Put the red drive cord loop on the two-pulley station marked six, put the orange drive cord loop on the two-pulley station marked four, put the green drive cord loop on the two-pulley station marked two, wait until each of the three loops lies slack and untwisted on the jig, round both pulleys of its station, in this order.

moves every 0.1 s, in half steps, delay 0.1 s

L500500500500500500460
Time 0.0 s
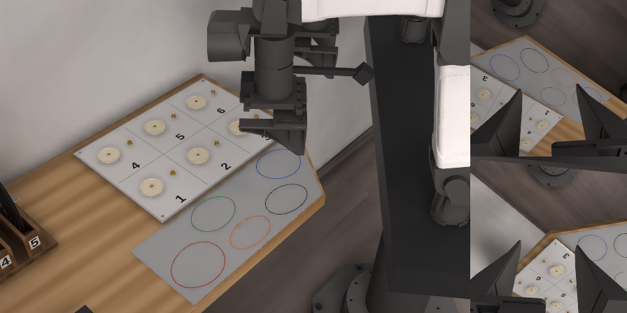C541 R549659503500600499489499401075 L526649436500600500488500401075

R501498506498500500500 L492506497500502500460
R502496514496500501500 L481518493500506500460
R510494532 L463534489500514500460
R516492549496502501500 L446548483500520500467
R521492565496504501500 L433560475500526500500
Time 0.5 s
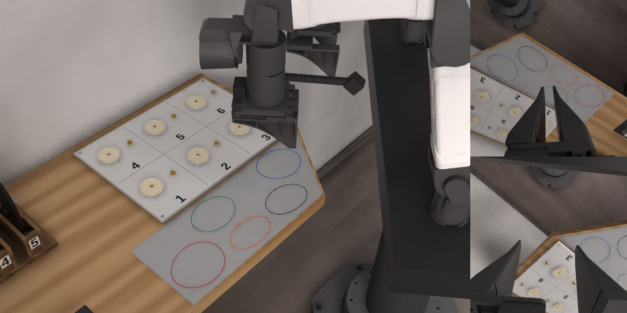C541 R551659507500600498489498401075 L522653435500600500482500402001

R526494578498506502500 L423572470500530502500
R528496578498506502500 L419580469500534500500
R527498570 L417582471498534500500
R521500551498502500500 L417580471498534500500
R515500536498502500500 L417580469498534498514
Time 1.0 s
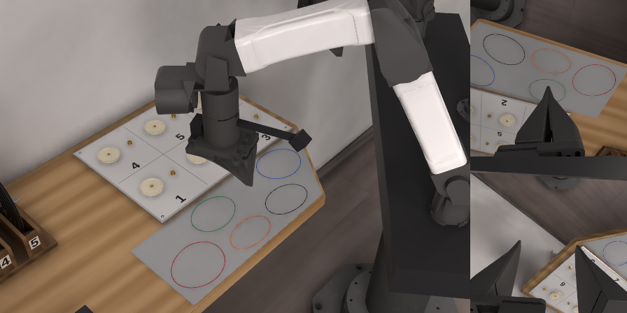C541 R557659524500600497485497401075 L503671429499600500457499410000

R509500519 L427578470498530498500
R505498511 L439574474498524498500
L458560480498518498500
L472546486
L485530492498506498500
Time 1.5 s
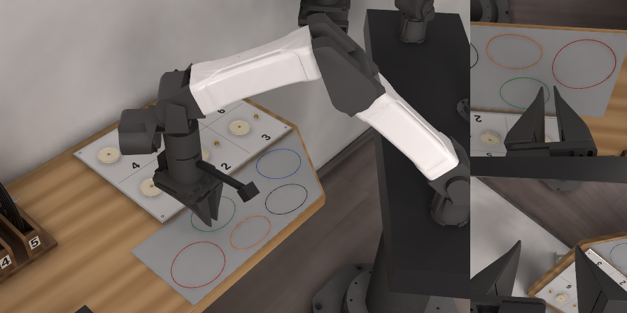C541 R558659528500600498484498401075 L489687424500600499438499421014

hold
hold
L499506494500500500500
hold
hold
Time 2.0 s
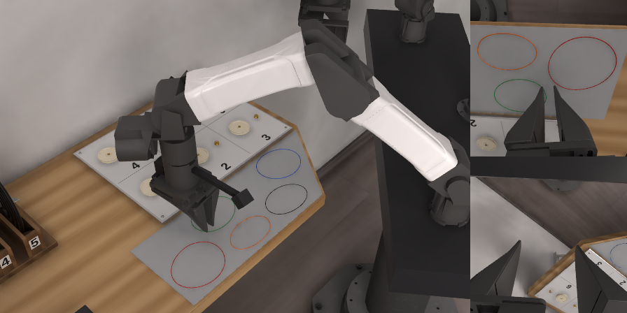C541 R558659528500600498484498401075 L487689423500600499437499422014

L505506495500500500500
L513506494500498502500
L517514490499496504500
L514520488501492506500
L508524487501492506500
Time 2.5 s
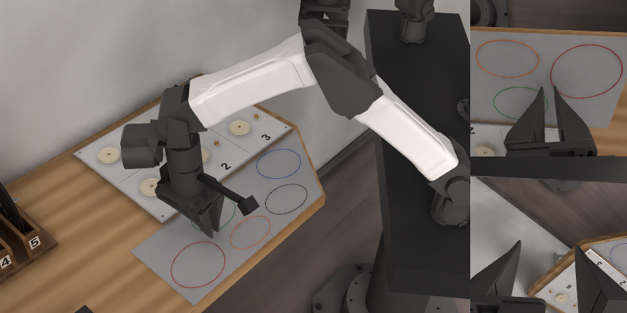C541 R558659528500600498484498401075 L490692423500600499438499421014

L505524491
L505522495500496502500
L503520496
L504520499500498500500
L504520499500498498492
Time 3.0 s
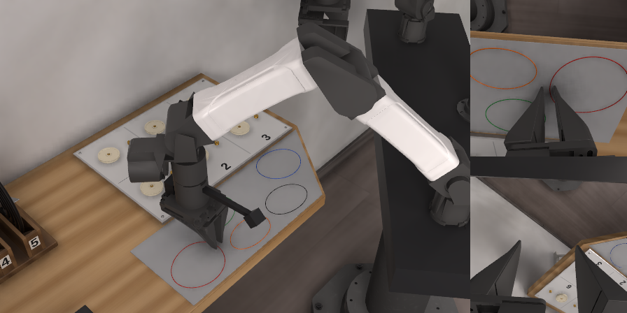C541 R558659528500600498484498401075 L491698421499600499441499420014

hold
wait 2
L502494500502498500500
L496468501501498504500
L491444505503500506500
L485422510505500511500
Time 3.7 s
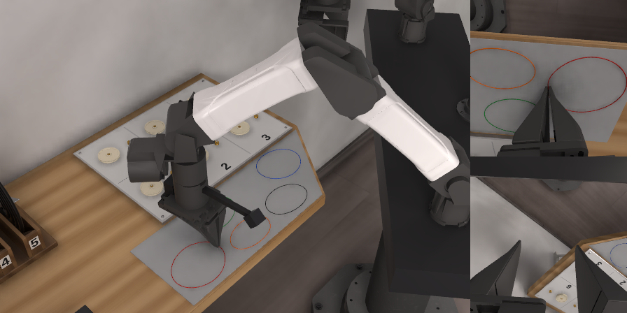C541 R558659528500600498484498401075 L491697421499600499441498419002

L476400515506502515500
L473388521508502519500
L478384529507504521500
L485388536509506519500
L487404549510506517500
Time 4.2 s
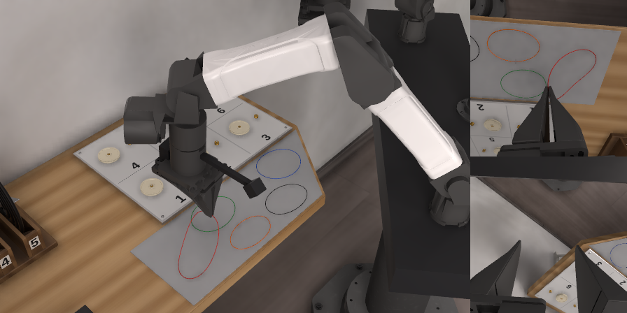C541 R558659528500600498484498401075 L488677425490599503440497420002

L486420559510504517500
L488450577510504517500
R500496500498500502500 L487472593510504515500
L486488603508504515500
L485494609508502515500
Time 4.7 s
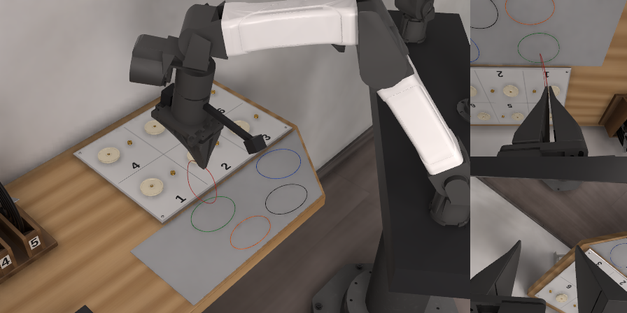C541 R558659528500600498484498401075 L485664440478597511437495422002

L483496613508502515500
L481496612506502513500
L481500612506504513500
L481504612506504513500
L485508609507502511500
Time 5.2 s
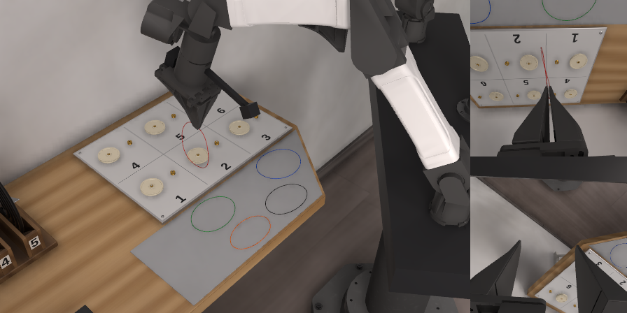C541 R558659528500600498484498401075 L481663467468593518436493424002

L485508609507502511500
L487506609506502513500
L487504611506504513500
L487504615506504513500
L487506613507504511500
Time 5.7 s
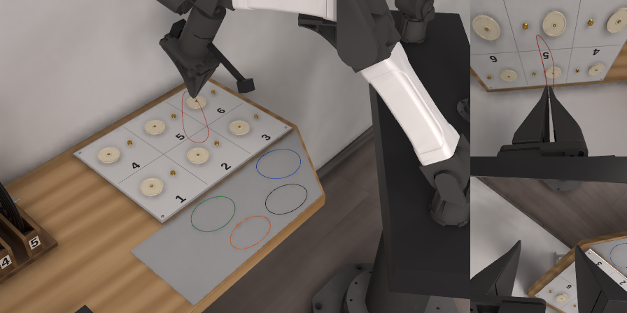C541 R558659528500600498484498401075 L478663493459588524435490425002

L490508604505502509500
L494508588503502506500
L499510564501502504500
L501512540500500502500
L503516521
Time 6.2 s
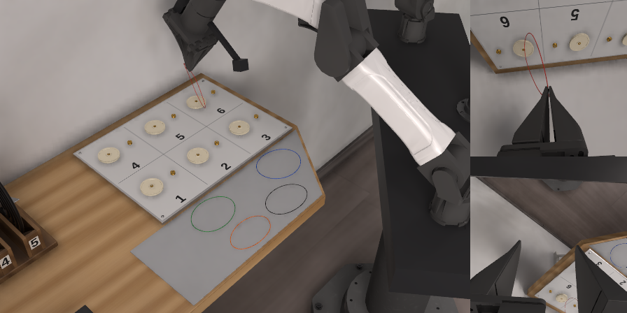C541 R558659528500600498484498401075 L475662516452582530434488426002

L503512508498500498500
hold
hold
hold
hold
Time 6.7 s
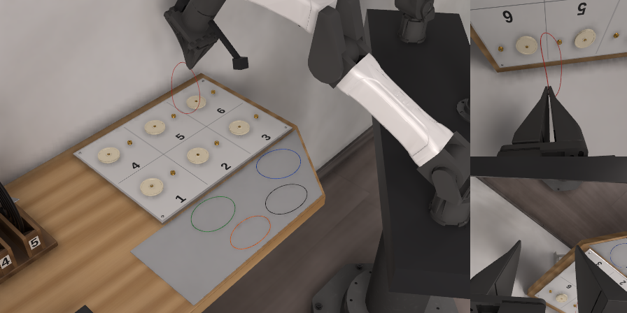C541 R558659528500600498484498401075 L476664518452583530434488426002

hold
hold
hold
hold
hold
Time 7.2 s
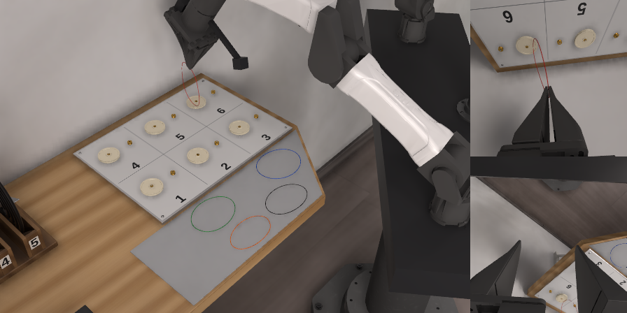C541 R558659528500600498484498401075 L476664518452583530434488426002

hold
hold
hold
hold
hold
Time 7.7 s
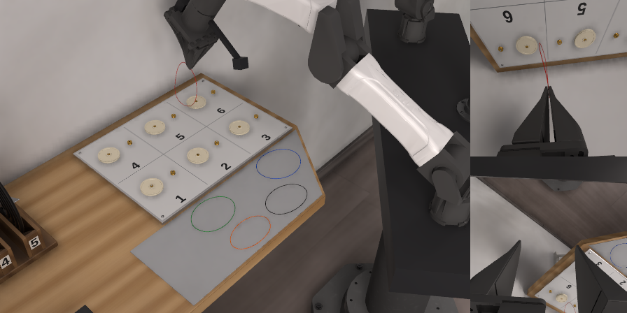C541 R558659528500600498484498401075 L476664518452583530434488426002

hold
hold
hold
hold
hold
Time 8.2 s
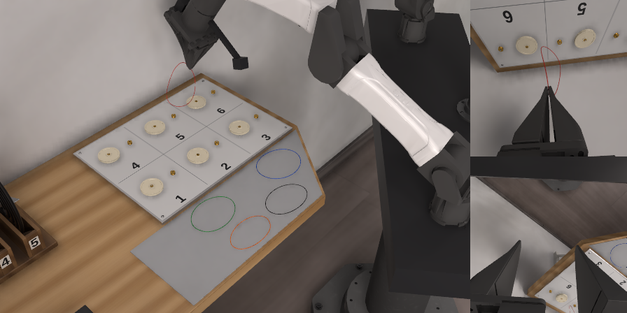C541 R558659528500600498484498401075 L476664518452583530434488426002

hold
hold
hold
hold
hold
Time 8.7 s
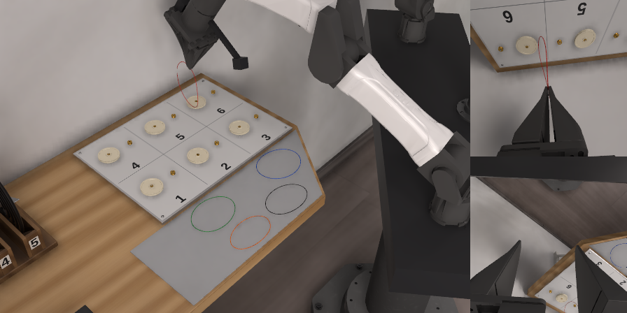C541 R558659528500600498484498401075 L476664518452583530434488426002

hold
hold
hold
hold
hold
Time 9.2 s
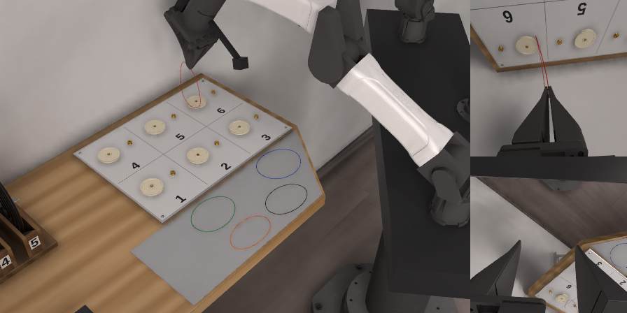C541 R558659528500600498484498401075 L476664518452583530434488426002

hold
hold
hold
hold
hold
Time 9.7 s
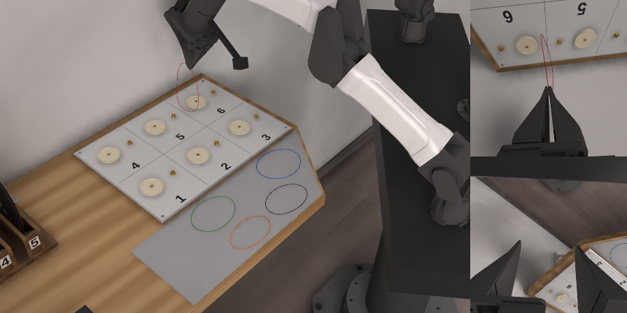C541 R558659528500600498484498401075 L476664518452583530434488426002

hold
hold
hold
hold
hold
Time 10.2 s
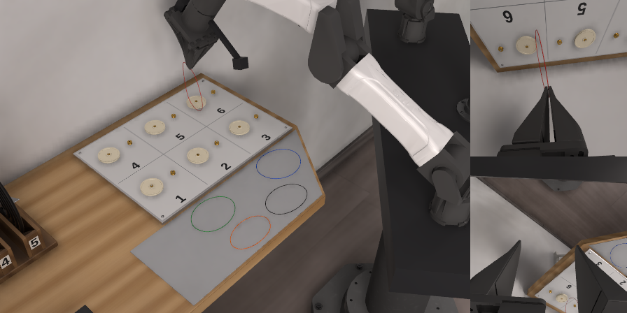C541 R558659528500600498484498401075 L476664518452583530434488426002

hold
hold
hold
hold
hold
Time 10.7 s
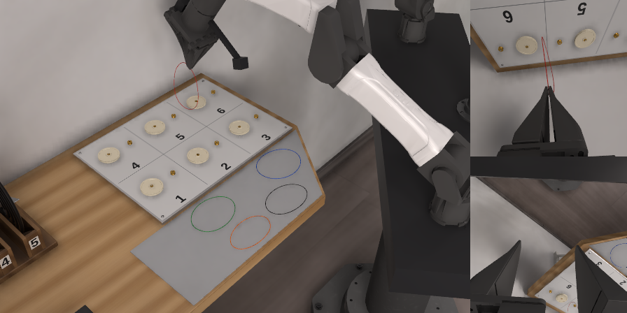C541 R558659528500600498484498401075 L476664518452583530434488426002

hold
hold
hold
hold
hold
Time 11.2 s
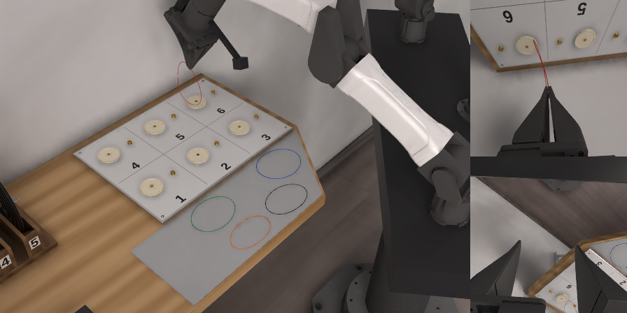C541 R558659528500600498484498401075 L476664518452583530434488426002

hold
hold
hold
hold
hold
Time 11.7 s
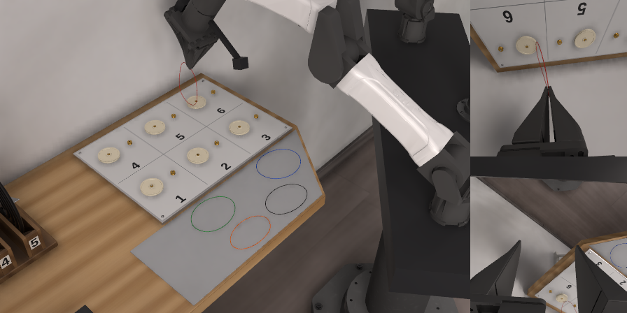C541 R558659528500600498484498401075 L476664518452583530434488426002

hold
hold
hold
hold
hold
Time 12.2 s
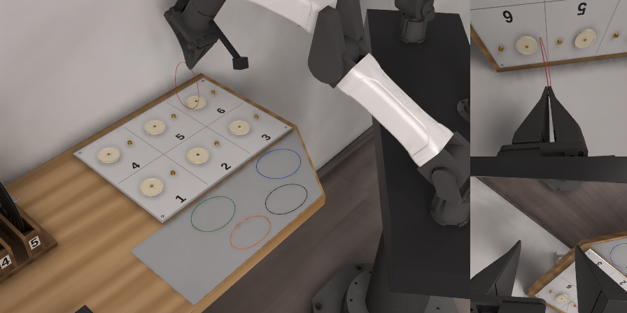C541 R558659528500600498484498401075 L476664518452583530434488426002

hold
hold
hold
hold
hold
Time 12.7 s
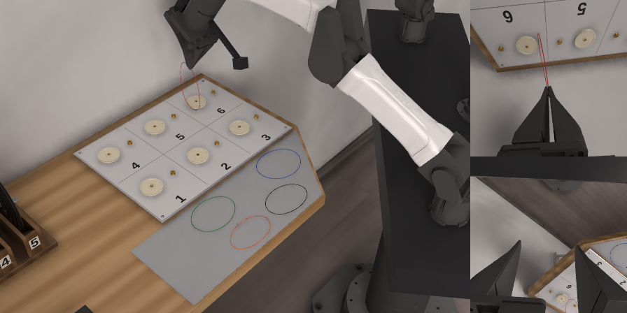C541 R558659528500600498484498401075 L476664518452583530434488426002

hold
hold
hold
hold
hold
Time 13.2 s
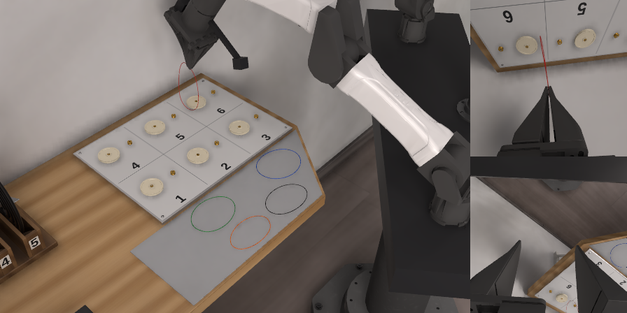C541 R558659528500600498484498401075 L476664518452583530434488426002

hold
hold
hold
hold
hold
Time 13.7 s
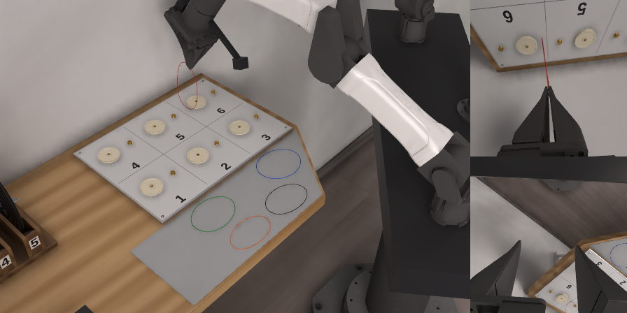C541 R558659528500600498484498401075 L476664518452583530434488426002

hold
hold
hold
hold
hold
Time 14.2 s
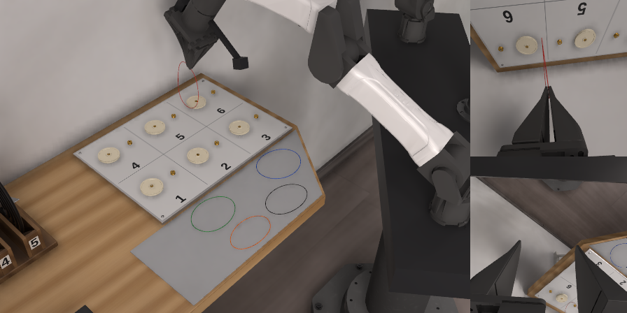C541 R558659528500600498484498401075 L476664518452583530434488426002

hold
hold
hold
hold
hold
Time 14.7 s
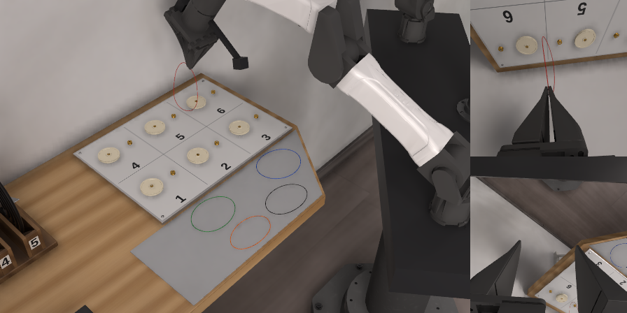C541 R558659528500600498484498401075 L476664518452583530434488426002

hold
hold
hold
hold
hold
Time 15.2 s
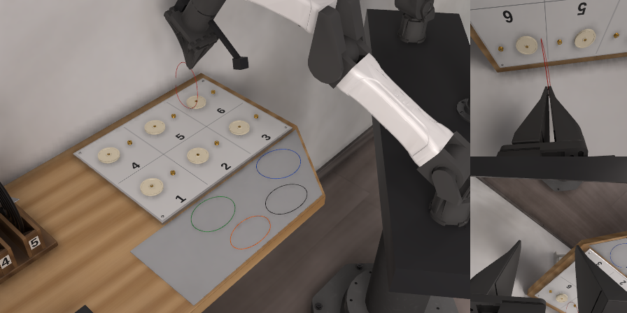C541 R558659528500600498484498401075 L476664518452583530434488426002

hold
hold
hold
hold
hold
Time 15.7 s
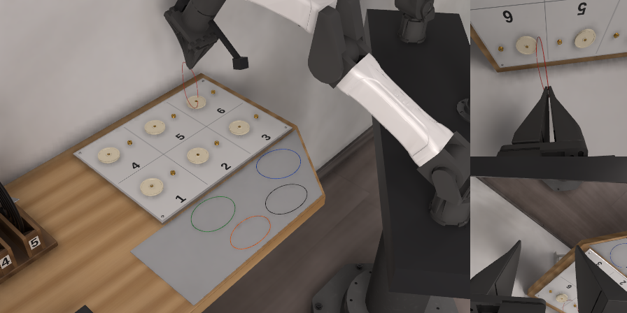C541 R558659528500600498484498401075 L476664518452583530434488426002

hold
hold
hold
hold
hold
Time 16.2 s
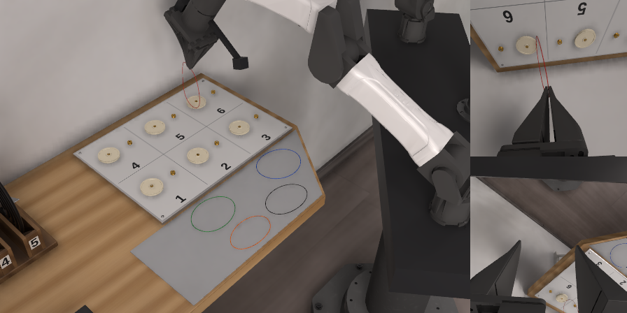C541 R558659528500600498484498401075 L476664518452583530434488426002

hold
hold
hold
hold
hold
